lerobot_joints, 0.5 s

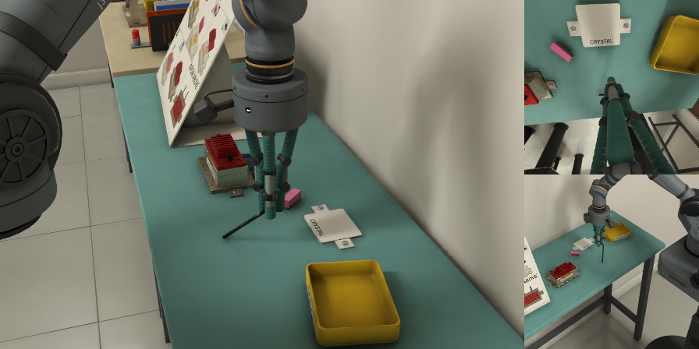R joints 31 -69 45 96 -12 46 -14, 509 166 69, -1 0 -100, 64 -77 -1, 10. Torso joints 848. Base. Camera 297 -572 550, 23 84 -49, 96 -27 -2
{"j1.pos": 30.9, "j2.pos": -68.8, "j3.pos": 45.1, "j4.pos": 95.8, "j5.pos": -11.6, "j6.pos": 46.2, "j7.pos": -14.2, "grip.pos": 8, "t1.pos": 847.9, "forward.pos": 0.0, "left.pos": 0.0, "turn_left.pos": 0.0}

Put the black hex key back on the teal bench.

{"j1.pos": 32.5, "j2.pos": -66.5, "j3.pos": 53.2, "j4.pos": 93.9, "j5.pos": -9.8, "j6.pos": 38.6, "j7.pos": -15.8, "grip.pos": 0, "t1.pos": 848.2, "forward.pos": -0.2, "left.pos": 0.0, "turn_left.pos": 0.0}
